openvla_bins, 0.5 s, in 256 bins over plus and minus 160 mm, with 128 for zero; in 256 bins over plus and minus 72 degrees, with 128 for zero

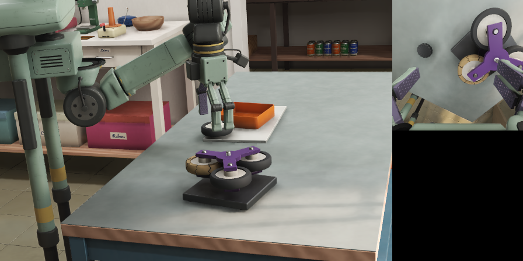R 36 -19 1399, 7 95 31, 29 28 -92, 120. Base. Camera 543, -7 -95 -30

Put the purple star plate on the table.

147 150 61 130 152 136 254 128 128 128
